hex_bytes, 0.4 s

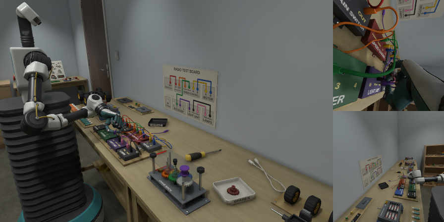R -277 456 1058, 12 68 -72, 99 -6 11, 0, tips 16 35 106, 25 54 107, 7 46 62, -10 43 56, -22 42 51. Base. Camera 533, -1 31 95, 100 3 0

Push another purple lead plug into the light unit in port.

81480D802800800800FFF8128007F6800800800800800800800800800800800800800800800
